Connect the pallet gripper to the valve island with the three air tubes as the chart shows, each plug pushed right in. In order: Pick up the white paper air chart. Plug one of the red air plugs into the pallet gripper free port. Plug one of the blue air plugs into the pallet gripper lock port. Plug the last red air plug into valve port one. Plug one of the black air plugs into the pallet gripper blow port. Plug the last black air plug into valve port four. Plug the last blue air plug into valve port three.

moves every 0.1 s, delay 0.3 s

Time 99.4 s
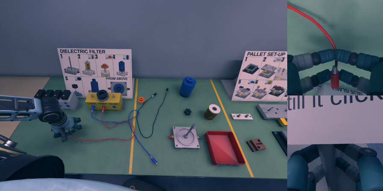C552 R684590192598502479481552417000t519491630i519504631m481507630r481495631e564596167 L410651312486599506412491454000t519505608i519494608m481488609r481512609e381539273

L433503521488516506500
L432505524491511504500
L434508526t500496497i500507495
L440510528
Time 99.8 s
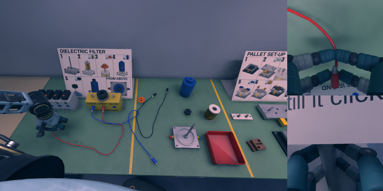C552 R684590192598502479481552417000t519491630i519504631m481507630r481495631e564596167 L386652317475597498404475492000t519505608i519494608m481488609r481512609e382539274

L450511528
L461512526500501501500
L474511522
L483510517
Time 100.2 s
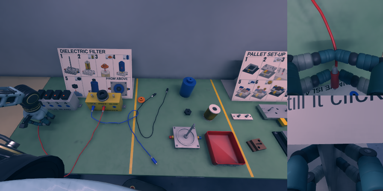C552 R684590192598502479481552417000t519491630i519504631m481507630r481495631e564596166 L365654325472596492404472503000t519505608i519494608m481488609r481512609e381548275

L492507512
L496505507
L499503503
hold
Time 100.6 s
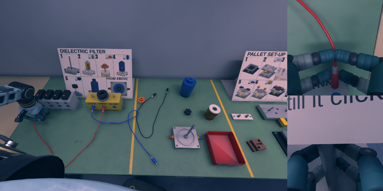C552 R684590192598502479481552417000t519491630i519504631m481507630r481495631e564596166 L355657333471595492404472504000t519505608i519494608m481488609r481512609e382561275

hold
hold
hold
hold
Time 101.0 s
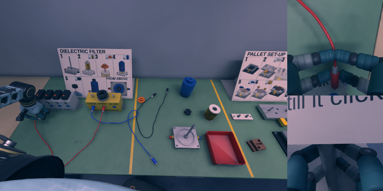C552 R684590192598502479481552417000t519491630i519504631m481507630r481495631e564596166 L354658334471595492404471504000t519505608i519494608m481488609r481512609e383564276

L501500500
hold
hold
L501500500
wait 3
L501499500i500508494m500510493r500490493
L501498502499499500500t500495496m500511492
L502496504498498500500
L502496505497498500500
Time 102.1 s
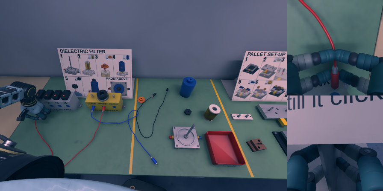C552 R684590192598502479481552417000t519491630i519504631m481507630r481495631e564596166 L354658335471595493404471504000t519505608i519494608m481488609r481512609e383564276

L502497506m500511493
Rm500467477 L501499506
L501500506
L500500506
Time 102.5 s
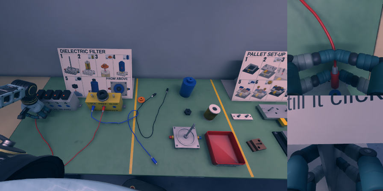C552 R684590192598502479481552417000t519491630i519504631m481507630r481495631e564596166 L355658336471595491404471503000t519505608i519494608m481488609r481512609e383566277

L500500507
L500499506
hold
hold
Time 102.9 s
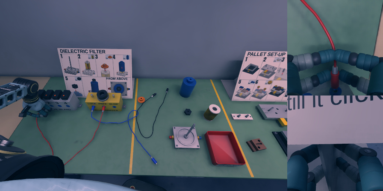C552 R684590192598502479481552417000t519491630i519504631m481507630r481495631e564596166 L355657338471595489404471503000t519505608i519494608m481488609r481512609e384569278

hold
Li500509493m500512491r500488492
L500500502t500492494i500512490m500515488r500485488
L500500503t500492493i500513489m500516487r500484487
L500500505
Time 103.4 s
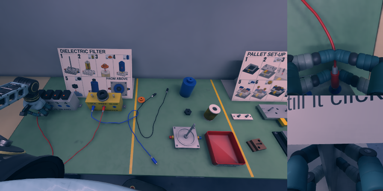C552 R684590192598502479481552417000t519491630i519504631m481507630r481495631e564596167 L355657339471595489404471503000t519505608i519494608m481488609r481512609e385570279

L500500506
L500500508
L500500509
L500500510501500501500
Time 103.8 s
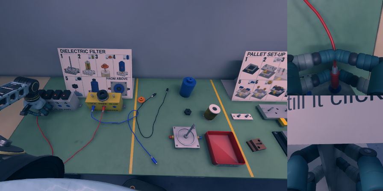C552 R684590193598502479481552417000t519491630i519504631m481507630r481495631e564596167 L355657340471595489404471503000t519504608i519494608m481488609r481512609e386571279

L500500511
L500500512
L501500512500500500500
L500501502500500500500
